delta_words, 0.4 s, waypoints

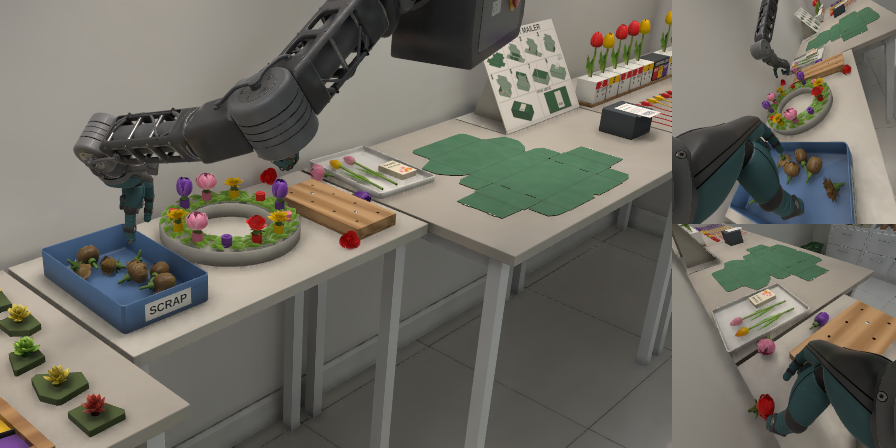R -113 790 2032, -27 79 55, 91 39 -12, 36, tips 15 12 125, 15 81 126, 6 44 74, -10 41 66. L -322 699 1450, 0 100 1, -13 1 -99, 48, tips 15 -4 124, 15 -89 125, 6 -44 74, -10 -40 66. Base. Camera 866, 2 43 90, 100 -4 0

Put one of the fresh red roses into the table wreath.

R left 5 down 24 away 13 tipaway 9 ccw 17 tipright 12t500501500i500499500m500500500r500500500 L right 0 close 1t500500500i500499501m500500500r500500500 B500500500
